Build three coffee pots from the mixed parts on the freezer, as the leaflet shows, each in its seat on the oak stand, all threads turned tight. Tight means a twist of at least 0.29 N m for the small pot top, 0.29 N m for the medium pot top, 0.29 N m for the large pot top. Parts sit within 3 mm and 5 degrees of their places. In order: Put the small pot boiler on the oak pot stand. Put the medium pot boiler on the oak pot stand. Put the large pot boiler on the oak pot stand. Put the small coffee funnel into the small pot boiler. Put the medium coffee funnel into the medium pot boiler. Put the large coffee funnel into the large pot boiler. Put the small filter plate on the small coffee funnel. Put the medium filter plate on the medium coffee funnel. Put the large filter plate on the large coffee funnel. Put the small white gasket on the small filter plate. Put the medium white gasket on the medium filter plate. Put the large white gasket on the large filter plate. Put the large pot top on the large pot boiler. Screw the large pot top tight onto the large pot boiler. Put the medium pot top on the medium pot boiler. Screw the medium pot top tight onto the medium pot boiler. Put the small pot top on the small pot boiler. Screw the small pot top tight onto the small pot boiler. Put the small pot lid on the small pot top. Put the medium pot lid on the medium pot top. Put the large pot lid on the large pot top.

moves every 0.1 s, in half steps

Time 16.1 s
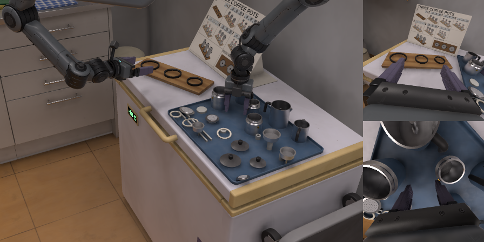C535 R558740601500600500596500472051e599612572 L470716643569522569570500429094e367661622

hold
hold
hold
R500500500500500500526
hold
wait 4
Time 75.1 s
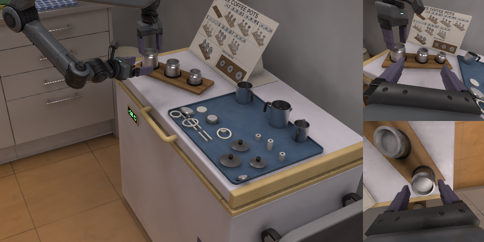C535 R474724688500600500413500451072e523615649 L470716643569522569570500429094e367661623

R500474500
R503446500
R504420495498500499500
R510406482498500499485
R525428445494498498500
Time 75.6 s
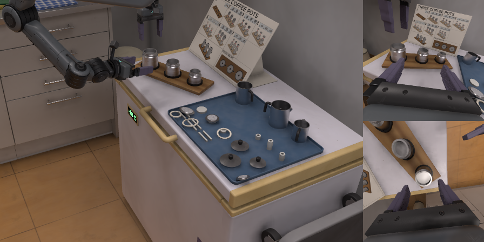C535 R475705685500600500413500451072e531607651 L470716643569522568570500429094e367661623

R544464406493496496500e569474492
R553494386491494495500e567474488
R557510378488494495500e564488483
R558516377488494495500e560506477
R558516374488494495500e559514473
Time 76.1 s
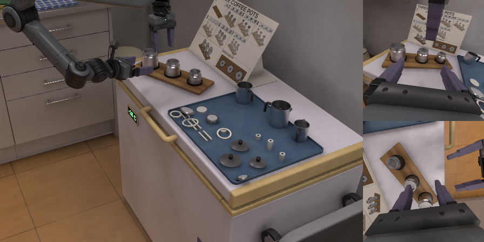C535 R489704656504600493415500447057e550603647 L470716643569522568570500429094e367661623

R557514375489494494500e550514474
R557516378491494495500e547516472
R557516378490494497500e544520469
R557514378488494495500
R557514378490494497500
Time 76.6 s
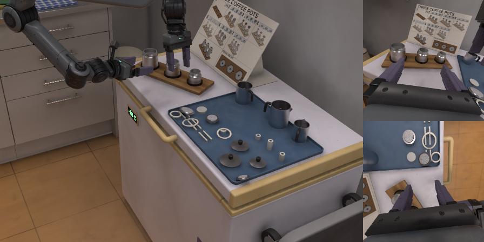C535 R505708622509598484419498442057e563607639 L470716643569523568570500429094e367661623

R555514377490494497500
R555514377488494495500e536526463
R556514380490494497500e536530454
R556514380490494497500e544536441
R557512378490494497500
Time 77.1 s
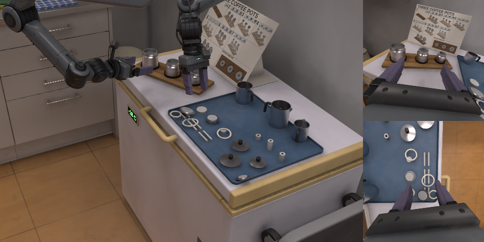C535 R522712584514596474422495437057e575616625 L470716643569523568570500429094e367661623

R557512378490494497500
R556514380490494497500e555534400
R554514379490496497500e568532356
R555514377490496497500e569510326
R557514378490494497500e561480314
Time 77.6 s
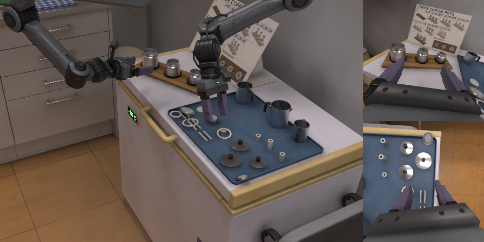C535 R538716550518592466425490434057e592623591 L470716643569523568570500429094e367661623

R557514381491494498500e546446317
R556514380491494498500e533424345
R558516384491494498500e516424381
R550532406494494498500e503456422
R538548430496496499500e495496465
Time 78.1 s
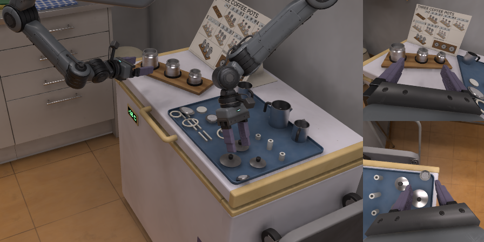C535 R552722521523588459428487432057e599608555 L471716643569523568570500429094e367661623

R523556454
R512556473
R507542485
R502526491
R501514496
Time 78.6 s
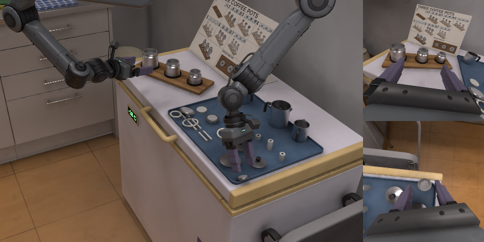C535 R556734513523588459429486431057e597616555 L470716643569522569570500429094e367661623

hold
hold
hold
hold
R502512494
R505522488
